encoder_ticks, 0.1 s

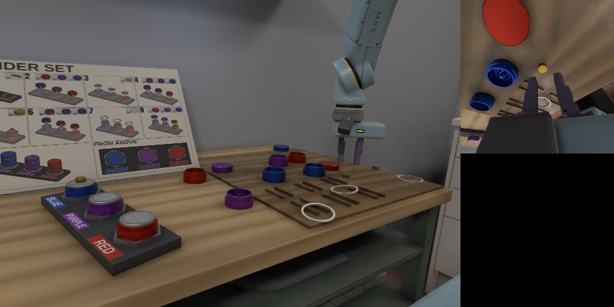R joints 7 39 -16 111 9 38 -4, 514 -154 51, 0 0 -100, -67 -75 0, 25. Torso joints 504. Base. Camera 73 430 206, 83 -51 -21, -52 -85 2
2128,2488,1866,3311,2148,2483,2008,25,504,0,0,2048

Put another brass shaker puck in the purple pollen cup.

2129,2496,1870,3312,2154,2473,2010,25,504,0,0,2048
